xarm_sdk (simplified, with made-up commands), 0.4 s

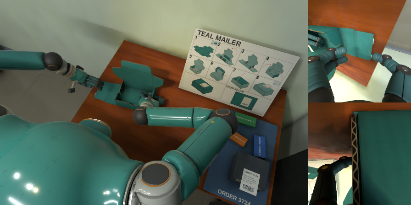R 483 -67 766, 76 9 -64, -10 99 1, 4, tips 0 -12 130, 12 10 129, -12 9 130. L 414 199 813, 21 -44 -87, 4 90 -44, 55, tips 0 37 134, 12 -36 136, -12 -35 135. Base. Camera 22 -250 1644, 43 17 -89, 34 -94 -1
right.set_servo_cartesian([483.1, -66.8, 765.7, 178.8, 49.9, -175.0])
right.set_gripper_position(27)
right.move_thumb(0.0, -11.6, 129.5)
right.move_index(11.5, 9.8, 128.8)
right.move_middle(-11.5, 9.2, 130.2)
left.set_servo_cartesian([413.9, 198.9, 813.4, -153.3, 11.9, -176.6])
left.set_gripper_position(372)
left.move_thumb(0.0, 36.9, 134.4)
left.move_index(11.5, -35.7, 135.7)
left.move_middle(-11.5, -35.2, 135.4)
base.move(0.0, 0.0, 0.0)

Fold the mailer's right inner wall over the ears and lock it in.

right.set_servo_cartesian([483.4, -68.6, 757.6, 179.4, 52.3, -174.8])
right.set_gripper_position(0)
right.move_thumb(0.0, 3.1, 118.5)
right.move_index(11.5, 0.8, 123.4)
right.move_middle(-11.5, -2.7, 123.0)
left.set_servo_cartesian([413.1, 197.2, 801.5, -154.9, 14.4, -179.1])
left.set_gripper_position(375)
left.move_thumb(0.0, 37.3, 134.7)
left.move_index(11.5, -35.6, 135.5)
left.move_middle(-11.5, -35.6, 135.5)
